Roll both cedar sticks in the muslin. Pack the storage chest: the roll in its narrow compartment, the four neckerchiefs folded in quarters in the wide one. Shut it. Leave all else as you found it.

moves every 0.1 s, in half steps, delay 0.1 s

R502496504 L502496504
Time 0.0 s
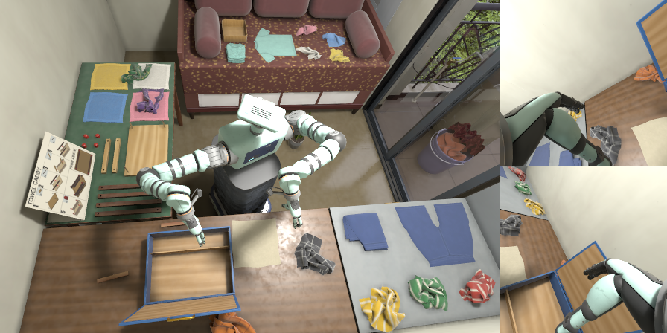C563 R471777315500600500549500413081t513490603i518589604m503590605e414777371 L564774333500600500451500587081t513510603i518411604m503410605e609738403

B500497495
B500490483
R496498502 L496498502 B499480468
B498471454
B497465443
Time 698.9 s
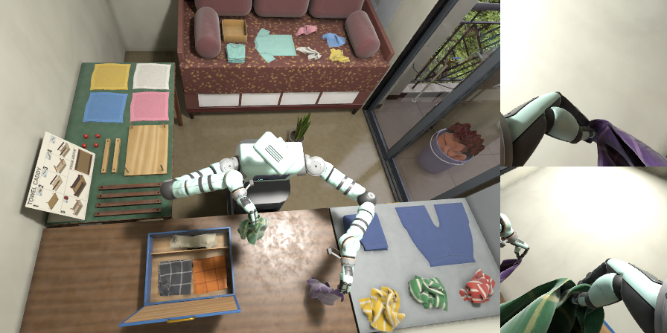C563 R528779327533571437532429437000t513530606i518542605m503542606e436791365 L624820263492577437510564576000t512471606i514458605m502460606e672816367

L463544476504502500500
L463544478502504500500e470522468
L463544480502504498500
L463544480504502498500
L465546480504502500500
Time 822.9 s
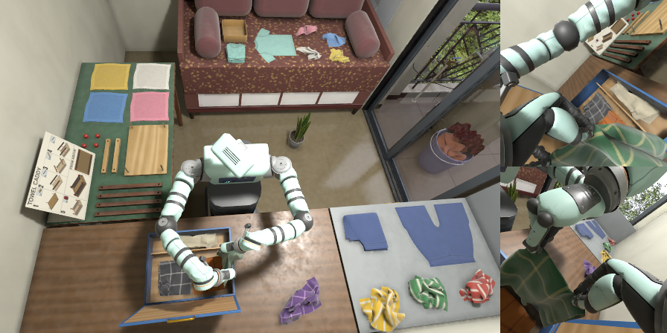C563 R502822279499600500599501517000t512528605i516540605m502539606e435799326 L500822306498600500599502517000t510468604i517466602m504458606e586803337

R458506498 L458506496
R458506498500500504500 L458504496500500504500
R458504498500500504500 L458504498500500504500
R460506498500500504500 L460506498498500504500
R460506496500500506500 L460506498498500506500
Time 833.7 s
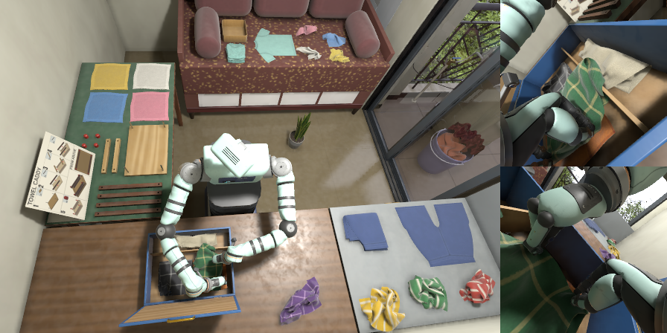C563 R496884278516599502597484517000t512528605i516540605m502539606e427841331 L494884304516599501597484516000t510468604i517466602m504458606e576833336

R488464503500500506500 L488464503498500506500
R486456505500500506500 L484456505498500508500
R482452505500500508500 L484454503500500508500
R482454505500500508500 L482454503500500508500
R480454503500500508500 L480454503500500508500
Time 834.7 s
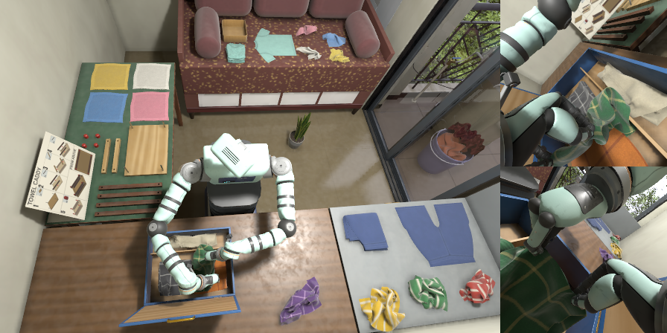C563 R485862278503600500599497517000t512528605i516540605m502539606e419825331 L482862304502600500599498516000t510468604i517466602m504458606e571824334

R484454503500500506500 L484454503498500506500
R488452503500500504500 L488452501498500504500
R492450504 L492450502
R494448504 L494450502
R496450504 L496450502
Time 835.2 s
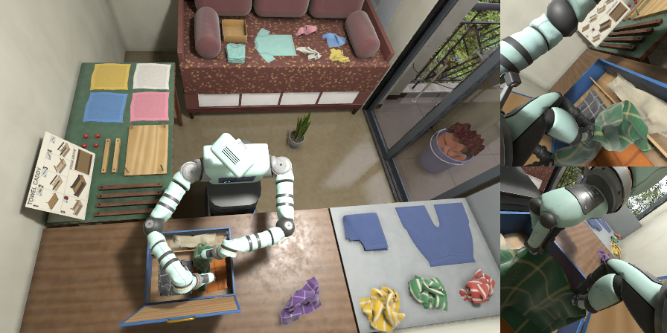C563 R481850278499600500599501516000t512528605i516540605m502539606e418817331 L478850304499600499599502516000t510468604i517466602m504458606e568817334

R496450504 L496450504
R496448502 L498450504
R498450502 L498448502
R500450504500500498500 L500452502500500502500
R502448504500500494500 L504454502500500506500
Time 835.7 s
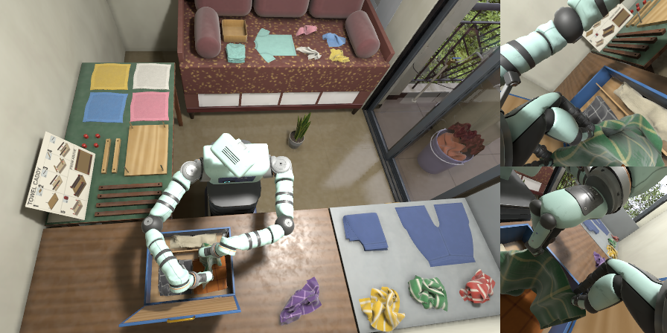C563 R479838278499600500599501516000t512528605i516540605m502539606e418812331 L477838304498600499599502516000t510468604i517466602m504458606e566810334

R504450504502502492500 L506454502498500506500
R506450504503502490500 L508456502498500506500
R506450504501502490500 L508456500500500508500
R506448504501502490500 L508456500500500508500
R504448504501502490500 L508456502500500508500
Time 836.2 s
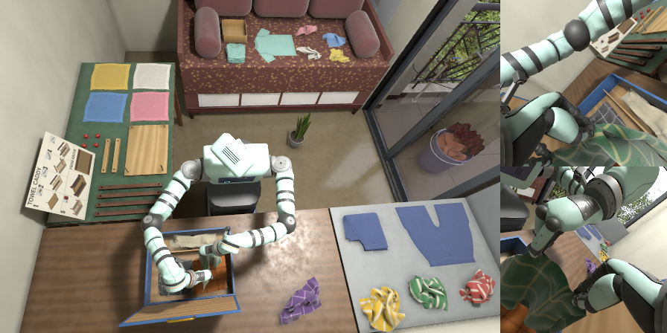C563 R480823279508600501599492515000t512528605i516540605m502539606e419805331 L478825303492600499598508516000t510468604i517466602m504458606e568805334

R506452506503502490500e512494495 L508458502498500506500
R506458506502502492500e517502491 L508464502498500506500
R504466502500502494500e516508493 L506472502
R504476502 L504478502500500504500
R502484504500500498500 L504484504
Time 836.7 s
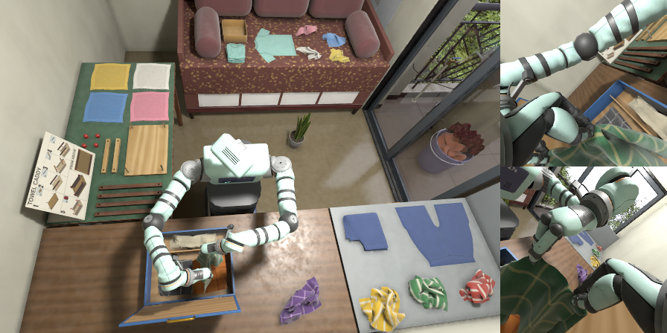C563 R481812279516599502598484513000t512528605i516540605m502539606e421805330 L479816303487599498598513516000t510468604i517466602m504458606e570802335

R502490504500500498500
L502496502
hold
hold
hold
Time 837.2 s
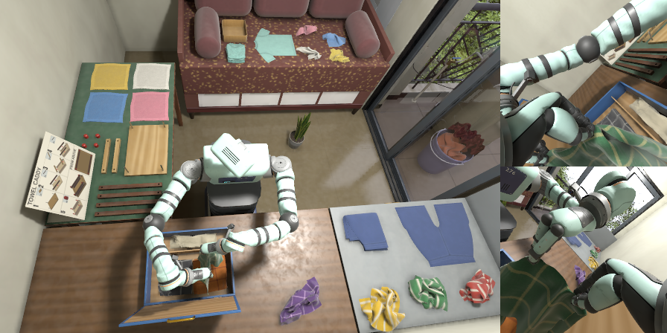C563 R481811279517599502598483513000t512528605i516540605m502539606e421804330 L479815303486599498598514516000t510468604i517466602m504458606e570801335

hold
R504496504 L504496504
hold
hold
hold
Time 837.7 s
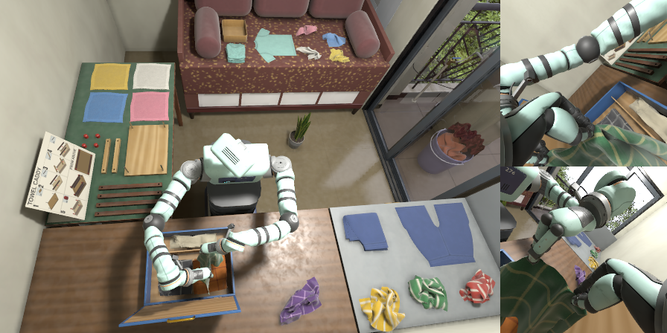C563 R482811279517599502598483513000t512528605i516540605m502539606e422804330 L479815303486599498598514516000t510468604i517466602m504458606e570801335

hold
hold
hold
hold
hold
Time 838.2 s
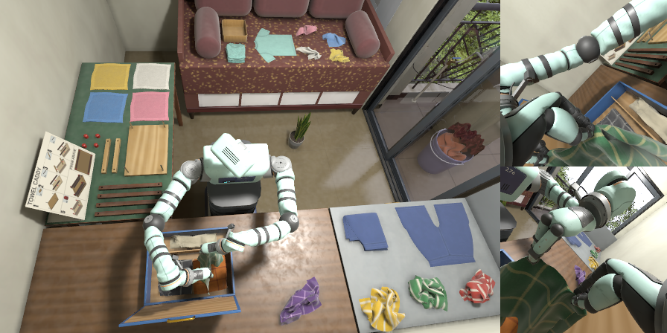C563 R481811279517599502598483513000t512528605i516540605m502539606e422804330 L479815303486599498598514516000t510468604i517466602m504458606e570801335

hold
hold
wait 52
L504494504
L504492504t504491497i500499501m499502498
L504492504t503506500i501484504m499489500
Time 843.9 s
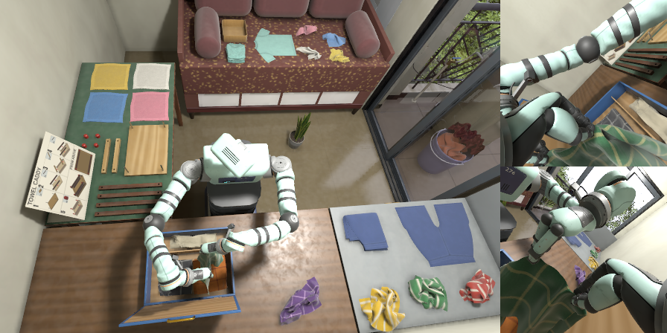C563 R481811279517599502598483513000t512528605i516540605m502539606e422804330 L479815304486599498598514516000t510468604i517466602m504458606e570801335

L504492504t502518501i502474504m499480500
L504492502t502520501i501474502m500478499
L504492502t501514500i499481499
hold
Li499495499m500498500
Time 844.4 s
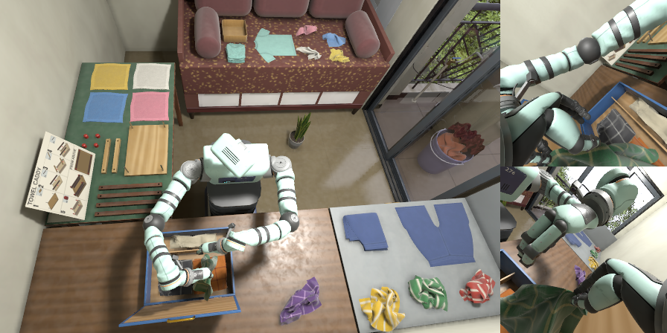C563 R481811279517599502598483513000t512528605i516540605m502539606e422804330 L480813304486599498598514516037t513486605i518437606m503435605e570800335

hold
hold
R502486506500504496500 L506486506
R502472506500508492500e500504500 L512472509
R500458508501512488500e498506500 L515458513
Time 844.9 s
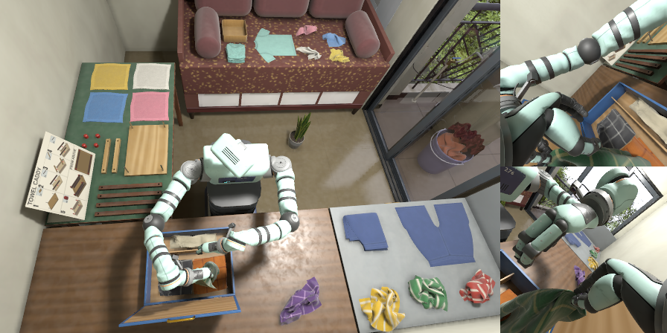C563 R482810279518598502598482512000t512528605i516540605m502539606e421804330 L480812304486599498598514516040t513487604i518434605m503434605e570800335

R500448508501516484500e494502502 L517450515
R501448510501514484500 L521456511502496502500
R503454510501510484500 L528464510506492504500
R505462512501506486500 L534476508512490509500
R507468512501502488500 L538486504513486511500
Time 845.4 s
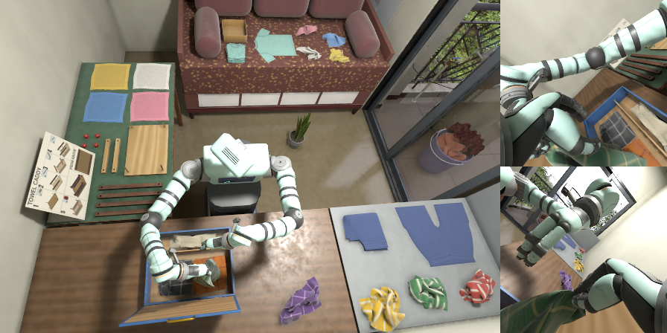C563 R482798281532595500595468500000t512528605i516540605m502539606e418804331 L485802306485599499597515519040t513487604i518434605m503434605e574794337

R509470513501500490500 L538492502515484511500
R509470515499500488500e508510492 L538492502515484513500
R507470514499500488500e510516493 L540490502515484513500
R507472514501500488500e506504494 L538492504515484511500
R507470514501498488500 L538492504515484511500
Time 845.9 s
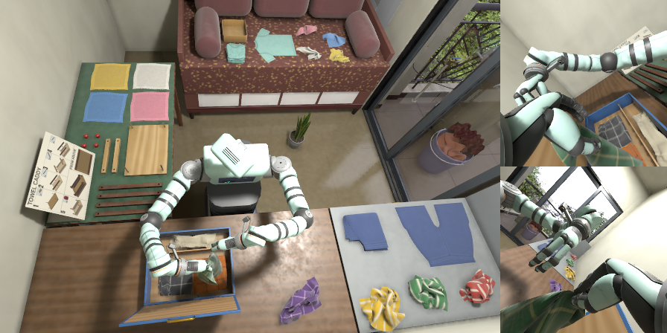C563 R484789284543590500590457499000t512528605i516540605m502539605e418805331 L496799307472595511590523538040t513487604i518434605m503434605e589797339

R507470514499498490500 L538492504515484513500
R509470515499500490500e510508495 L540492504515486513500
R509470515501500488500e515512491 L540492504513486511500
R509472513501500488500e510508493 L538492502513484511500
R507472512501500490500e506504496 L538494502515484511500e539506518
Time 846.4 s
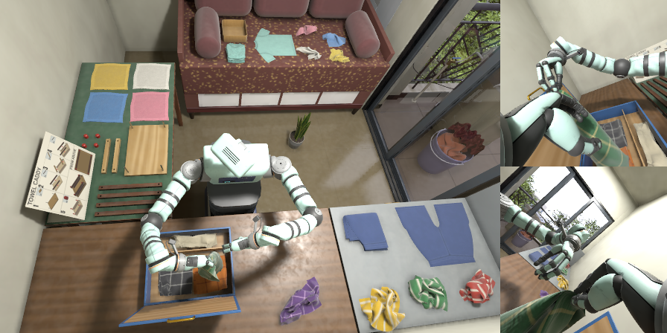C563 R486782287552585500585448500000t512528605i516540605m502538605e419807331 L506797307459589518580526554040t513487604i518434605m503434605e601800342

R507472514501500490500 L536494504515484513500
R509472517501500490500 L536494504515484513500
R511474515501498490500 L538496500515484511500
R511476513500494492500 L536498496515486511500
R511478513500494494500 L536500494515486513500
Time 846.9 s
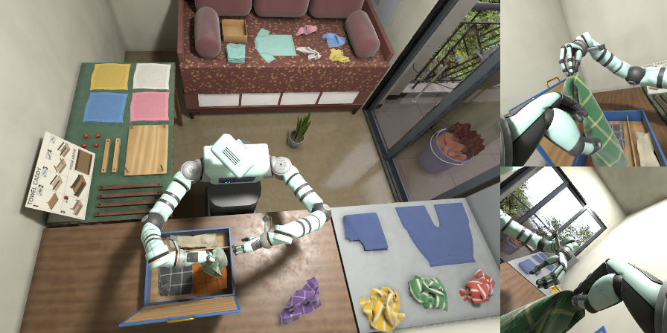C563 R489775290560580501580440500000t512528605i516540605m502538605e420806330 L516796307446581523567525570040t513487604i518434605m503434605e611802348

R511478513500494494500e521498491 L536502494513484513500
R511476515500494494500e525502489 L536502494513484511500
R511476515500494494500e523500491 L536502494515484511500
R511478515500494494500e518498493 L534502496515484511500
R511478513500496494500e514496495 L534500496515484511500
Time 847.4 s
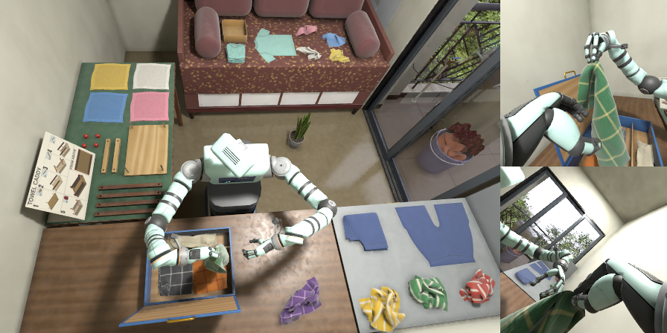C563 R491770293564577504577436504000t512528605i516540605m502538605e424806329 L524797305434571525554522581040t513487604i518434605m503434605e618805353

R511480513500496496500e518498493 L534502494515484513500
R511478515500494496500e525498491 L534500494513484513500
R511476515500494494500e525498491 L534502496513484511500
R511478515500494494500e522498493 L534502496515484511500
R509480513500494494500 L534502496515484513500
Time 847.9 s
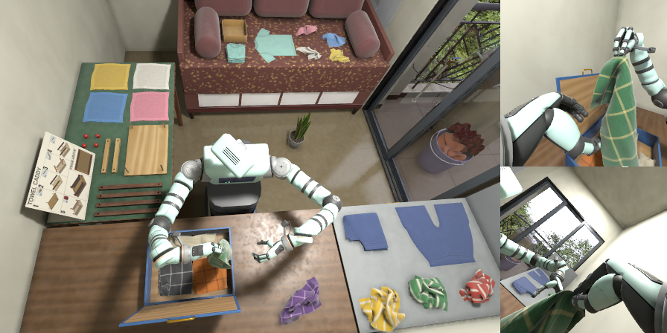C563 R495763296567573508573432508000t512528605i516540605m502538605e429805327 L534798303422558522537514592040t513487604i518434605m503434605e627807362

R509478513500494494500 L534500496513484513500
R511478515500496494500 L534502494513484511500
R511478515500496494500e522498493 L532502496515486511500
R507482510500496494500e527500491 L526500497514488509500
R506486508500496496500e522498493 L520500497510490507500
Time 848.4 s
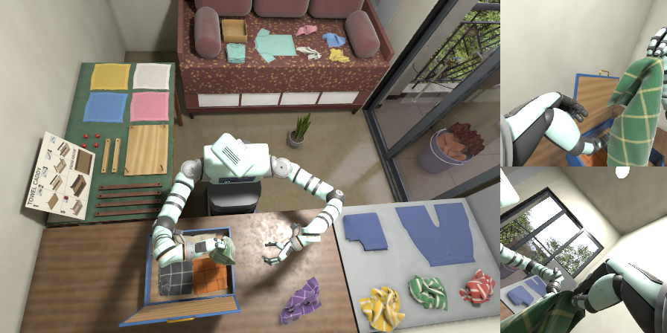C563 R498758299570570512569429511000t512528605i516540605m502538605e433804326 L543799301414547518523505597040t513487604i518434605m503434605e631807368

R504488508500496498500 L514498499506492504500
R502492506500498498500 L508498500504494504500
L502498502
hold
hold
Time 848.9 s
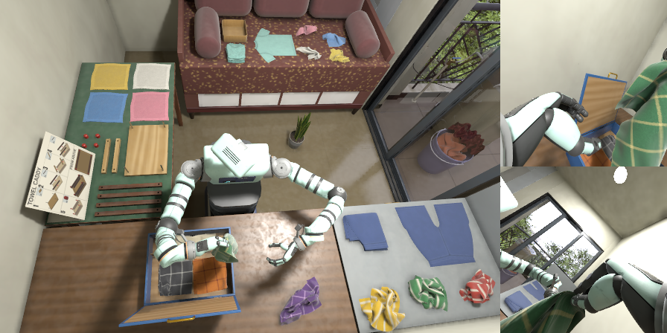C563 R499756300572568514567427512000t512528605i516540605m502538605e435803325 L547799300410542515516500599040t513487604i518434605m503434605e633807371

L500496502
hold
R498496504
R496496504
hold
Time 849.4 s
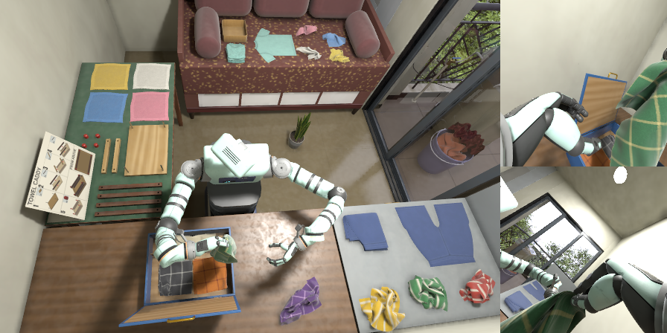C563 R499756300572568514567427512000t512528605i516540605m502538605e435803325 L547799300410542515516500599040t513487604i518434605m503434605e633807371

hold
hold
B500502500
B500511500
B500525500
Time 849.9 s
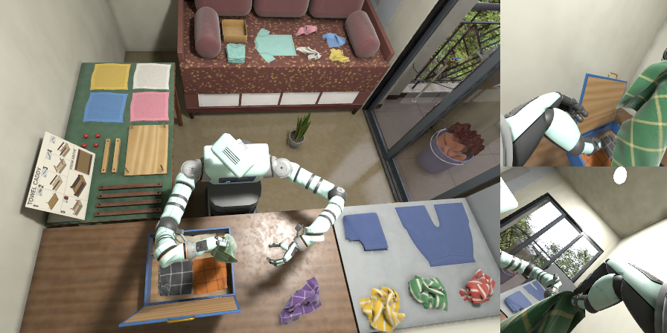C563 R499756300572568514567427512000t512528605i516540605m502538605e436803325 L547799300411542515516500599040t513487604i518434605m503434605e633807371

B500539500
R522496505 B500549500
B500555500
B499557500
B499554501
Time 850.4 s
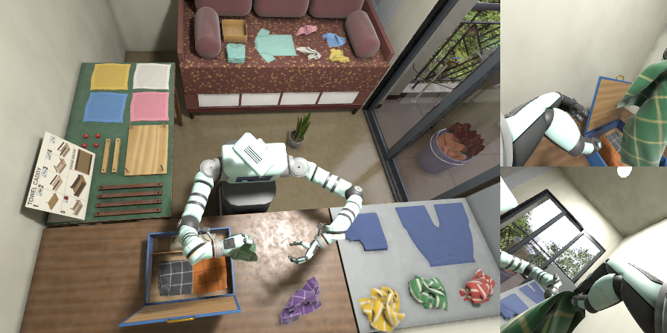C563 R528756303572569514567427512000t512528605i516540605m502538605e464803328 L576799302410542515516500599040t513487604i518434605m503434605e662807374

B500547501
B500536500
B500522500
hold
hold
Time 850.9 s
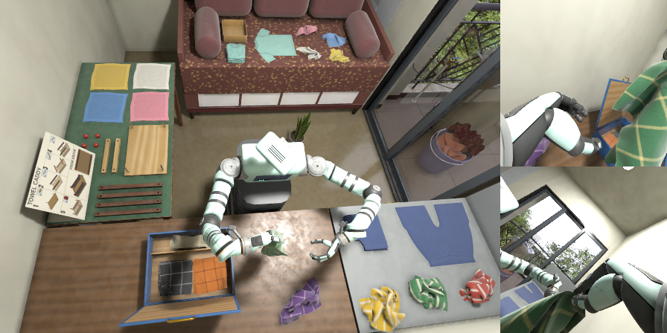C563 R545756305571569514568427513000t512528605i516540605m502538605e480804330 L593799304410542515516500599040t513487604i518434605m503434605e678807375

hold
hold
hold
hold
hold
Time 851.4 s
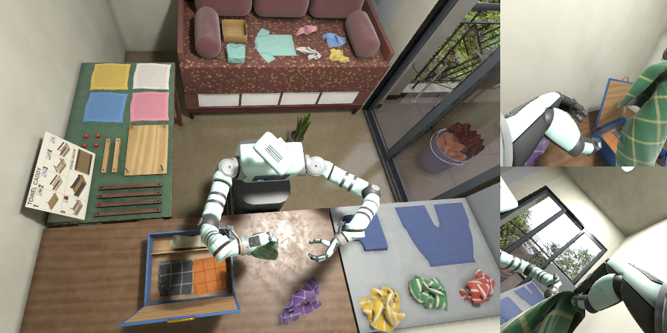C563 R544756305572568514567427513000t512528605i516540605m502538605e480803330 L592799304410542515516500599040t513487604i518434605m503434605e678807376

hold
hold
hold
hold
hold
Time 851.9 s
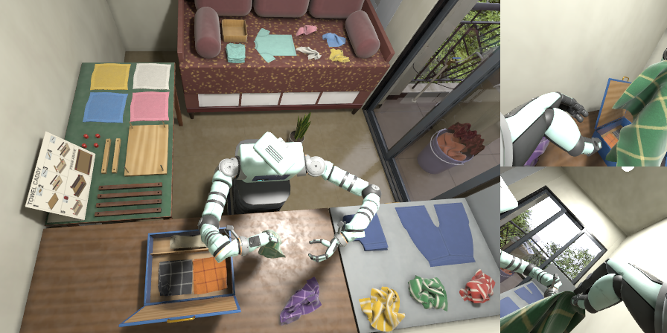C563 R544756305572568514567427513000t512528605i516540605m502538605e480803330 L592799304410542515516500599040t513487604i518434605m503434605e678807376

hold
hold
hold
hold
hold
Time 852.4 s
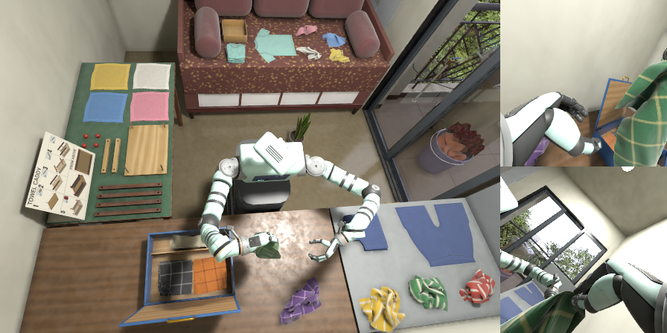C563 R544756305572568514567427513000t512528605i516540605m502538605e480803330 L592799304410542515516500599040t513487604i518434605m503434605e678807376

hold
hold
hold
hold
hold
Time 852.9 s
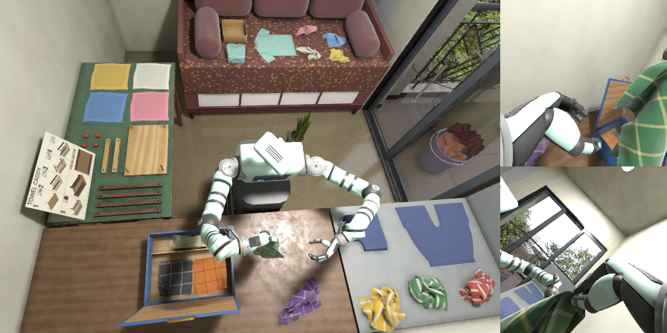C563 R544756305572568514567427513000t512528605i516540605m502538605e480803330 L592799304410542515516500599040t513487604i518434605m503434605e678807376

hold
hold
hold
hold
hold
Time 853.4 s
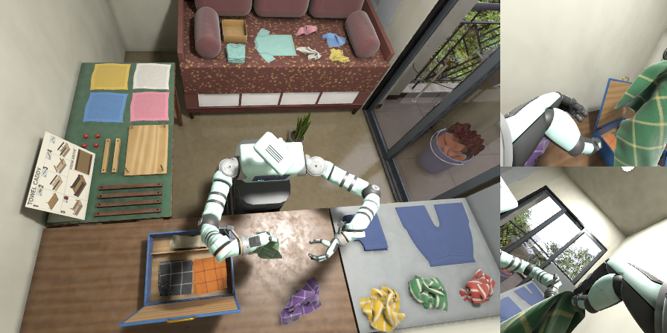C563 R544756305572568514567427513000t512528605i516540605m502538605e480803330 L592799304410542515516500599040t513487604i518434605m503434605e678807376

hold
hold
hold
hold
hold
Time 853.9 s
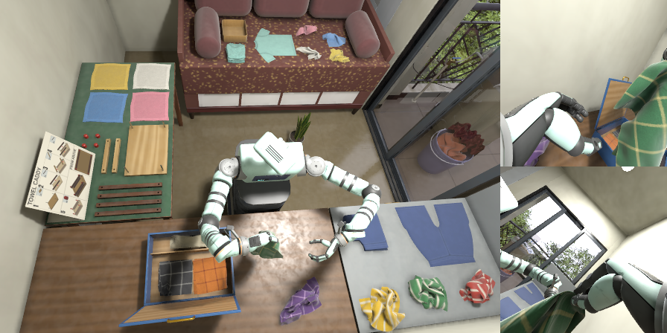C563 R544756305572568514567427513000t512528605i516540605m502538605e480803330 L592799304410542515516500599040t513487604i518434605m503434605e678807376

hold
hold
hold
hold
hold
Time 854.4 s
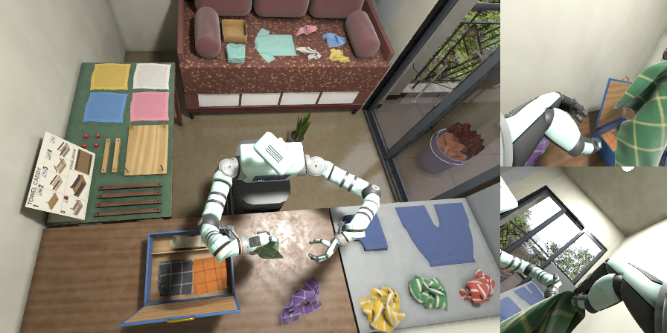C563 R544756305572568514567427513000t512528605i516540605m502538605e480803330 L592799304410542515516500599040t513487604i518434605m503434605e678807376

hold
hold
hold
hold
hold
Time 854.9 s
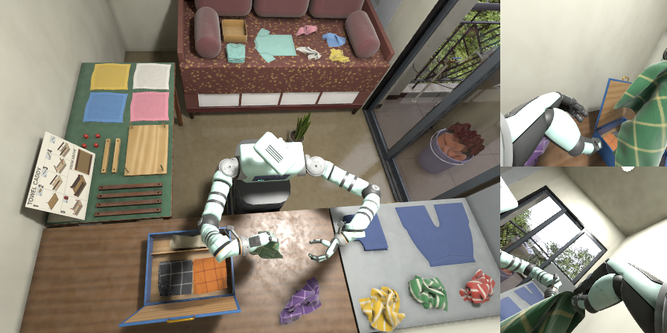C563 R544756305572568514567427513000t512528605i516540605m502538605e480803330 L592799304410542515516500599040t513487604i518434605m503434605e678807376

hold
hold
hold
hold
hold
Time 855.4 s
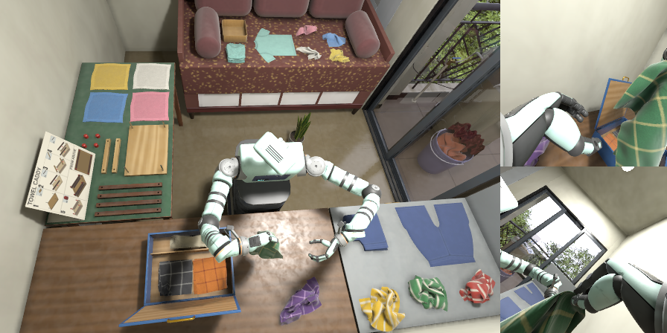C563 R544756305572568514567427513000t512528605i516540605m502538605e480803330 L592799304410542515516500599040t513487604i518434605m503434605e678807376

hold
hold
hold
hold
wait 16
L490494497500498502500
